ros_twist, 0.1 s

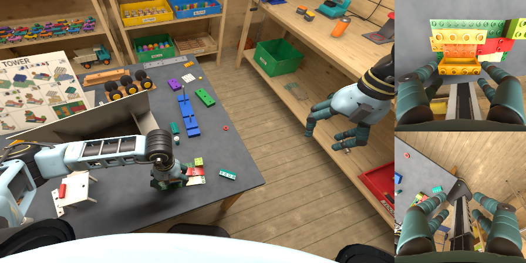R 363 -291 1127, -7 4 -100, -54 -84 0, 46, tips 19 -31 131, 19 31 131, -19 31 131, -19 -31 131. L 297 110 881, -8 -2 -100, 22 -98 0, 75, tips 19 45 131, 19 -47 131, -19 -42 131, -19 43 131. Base. Head 4 56. Camera 124 4 1464, 56 4 -83, 7 -100 0

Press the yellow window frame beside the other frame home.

right_twist: {linear: {x: 0.000, y: 0.000, z: 0.000}, angular: {x: 0.00, y: 0.00, z: 0.00}}
right_gripper: {position: 0.046}
right_thumb: {thumb_x: 0.000, thumb_y: 0.000, thumb_z: 0.000}
right_index: {index_x: 0.000, index_y: 0.000, index_z: 0.000}
right_middle: {middle_x: 0.000, middle_y: 0.000, middle_z: 0.000}
right_ring: {ring_x: 0.000, ring_y: 0.000, ring_z: 0.000}
left_twist: {linear: {x: -0.001, y: 0.002, z: 0.068}, angular: {x: 0.00, y: 0.00, z: 0.00}}
left_gripper: {position: 0.073}
left_thumb: {thumb_x: 0.000, thumb_y: 0.000, thumb_z: 0.000}
left_index: {index_x: 0.000, index_y: 0.000, index_z: 0.000}
left_middle: {middle_x: 0.000, middle_y: 0.000, middle_z: 0.000}
left_ring: {ring_x: 0.000, ring_y: 0.000, ring_z: 0.000}
cmd_vel: {linear: {x: 0.000, y: 0.000}, angular: {z: 0.00}}
head: {pan: 0.00, tilt: 0.00}
